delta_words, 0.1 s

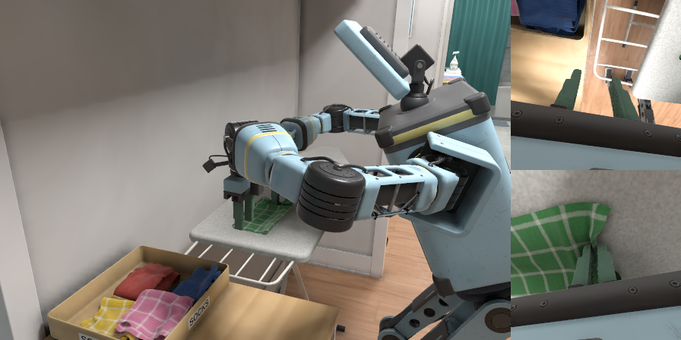R 66 573 1334, -2 100 -6, 41 7 91, 7. L -30 437 899, -1 100 2, 44 -1 90, 41. Base. Camera 1466, 0 33 95, 100 1 0

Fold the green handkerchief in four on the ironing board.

R down 3 near 1 tipaway 0 open 1 L right 0 B500500500
